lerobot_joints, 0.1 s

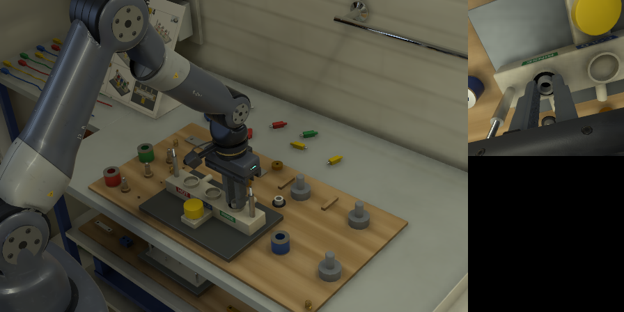R joints -4 48 87 0 44 -5, 526 30 836, 1 0 -100, -15 99 0, 18. Torso joints 501. Base. Camera -160 -925 1768, 48 66 -57, 78 -62 -7
{"j1.pos": -3.5, "j2.pos": 48.2, "j3.pos": 87.4, "j4.pos": 0.4, "j5.pos": 43.9, "j6.pos": -5.2, "grip.pos": 16, "t1.pos": 500.5, "forward.pos": 0.0, "left.pos": 0.0, "turn_left.pos": 0.0}

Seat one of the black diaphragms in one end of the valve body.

{"j1.pos": -3.5, "j2.pos": 48.2, "j3.pos": 87.7, "j4.pos": 0.5, "j5.pos": 43.5, "j6.pos": -5.3, "grip.pos": 13, "t1.pos": 500.4, "forward.pos": 0.2, "left.pos": 0.0, "turn_left.pos": 0.0}
